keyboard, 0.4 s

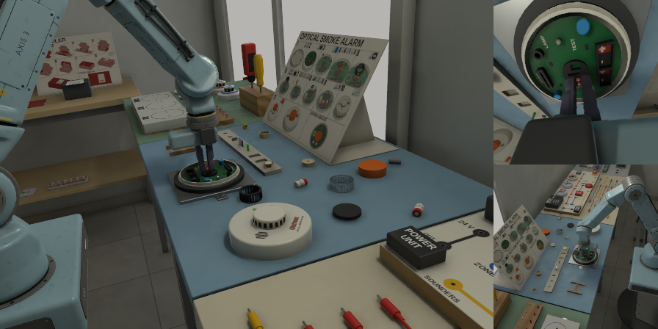R -120 347 865, 0 100 -2, -94 0 -33, 9. Base. Camera 384, -4 38 92, 100 9 0

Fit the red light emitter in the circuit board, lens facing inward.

> z15
